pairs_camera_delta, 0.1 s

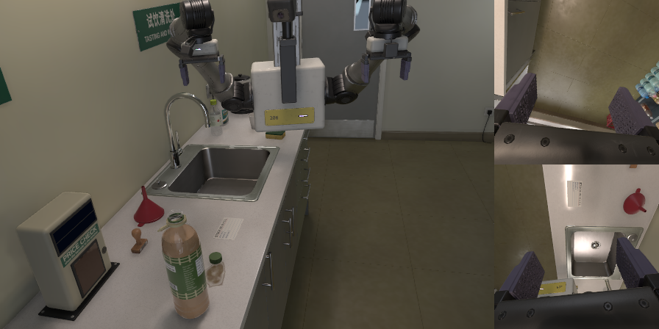R -122 -244 1093, 8 90 43, -100 5 7, 94. L 379 -245 1060, 8 90 43, 100 -5 -7, 94. Base. Camera 777, -8 -90 -43

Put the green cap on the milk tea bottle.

R: position x=+0 y=+0 z=+1 | L: position x=-1 y=+0 z=+1 | base forward=+59 left=-12 turn_left=+1.9
